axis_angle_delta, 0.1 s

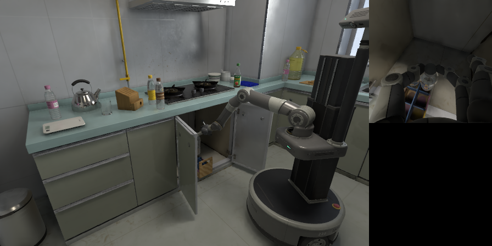R 568 -690 429, 55 -62 -56, -72 -69 4, 23, tips 0 -24 175, 30 95 176, 0 21 178, -30 94 176. Base. Camera 859 1037 1290, -9 -92 -39, -99 11 -3

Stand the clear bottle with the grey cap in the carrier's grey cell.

position: 0.1 0.0 -1.5; rotation: -0.73 -0.64 -0.23 0.2; gripper: 0.8; thumb: 0.0 2.4 -1.0; index: 0.0 0.0 0.0; middle: 0.0 -3.6 -1.7; ring: 0.0 0.0 0.0
